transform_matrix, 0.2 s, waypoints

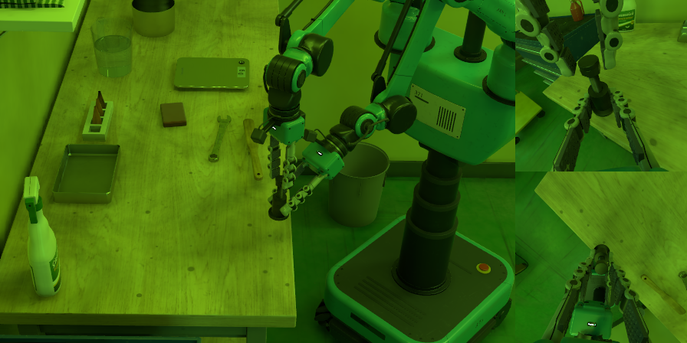R 753 21 174, -1 0 -100, -16 -99 0, 33. L 745 21 91, 86 -10 -50, -11 -99 0, 30. Camera 1819 966 1275, -57 -55 -61, -70 71 2
right matrix: 0.987 -0.163 -0.006 0.753 -0.163 -0.987 0.001 0.021 -0.006 0.000 -1.000 0.174; gripper: 0.033
left matrix: 0.496 -0.115 0.861 0.745 -0.055 -0.993 -0.101 0.021 0.867 0.002 -0.499 0.091; gripper: 0.030

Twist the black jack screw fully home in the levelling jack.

right matrix: 1.000 0.011 -0.007 0.753 0.011 -1.000 0.000 0.020 -0.007 0.000 -1.000 0.174; gripper: 0.020
left matrix: 0.494 -0.115 0.862 0.744 -0.055 -0.993 -0.101 0.021 0.868 0.002 -0.497 0.092; gripper: 0.020
